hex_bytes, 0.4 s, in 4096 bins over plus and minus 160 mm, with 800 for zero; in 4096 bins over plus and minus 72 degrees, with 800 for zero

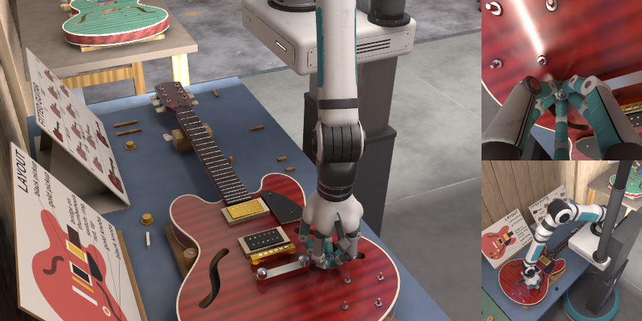R 142 720 737, 1 100 0, -61 0 80, 18, tips 0 -16 147, 16 -6 146, 10 14 146, -11 14 147, -16 -6 147. Base. Camera 802, -2 56 83, 100 3 0

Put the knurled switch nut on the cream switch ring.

8017FF7C07FE80640EDCB8007E680581E7ED80280D8178027E88128047DD7F7802800800800
